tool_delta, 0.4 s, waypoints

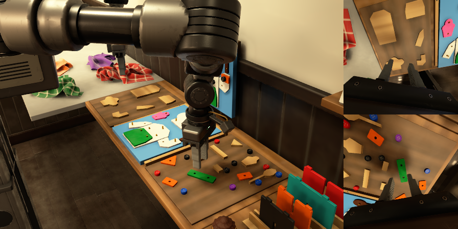R 45 547 739, 0 100 0, -47 0 -88, 36. L -220 458 1224, 0 100 0, 6 0 -100, 41. Base. Camera 607, -3 48 88, 100 6 0

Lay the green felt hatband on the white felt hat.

R506507511500500506500 L500499500 B500500500
